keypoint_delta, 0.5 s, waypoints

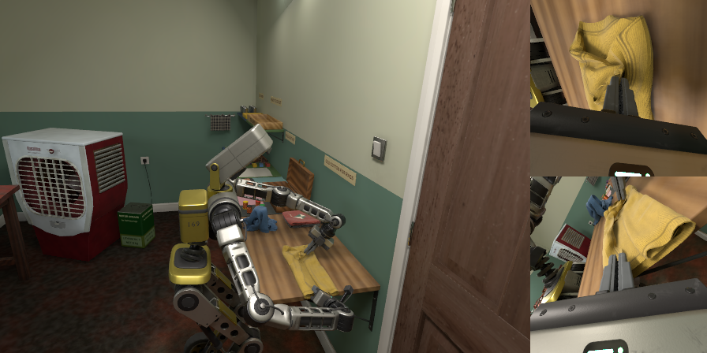R 217 795 1050, -28 17 94, 80 59 13, 3. L 218 786 1318, -56 82 13, 79 58 -22, 3. Base. Camera 1570, 1 31 95, 100 -3 0

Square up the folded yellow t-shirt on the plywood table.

R493502490517494507517507502 L501499502501500501508506499 B500500500
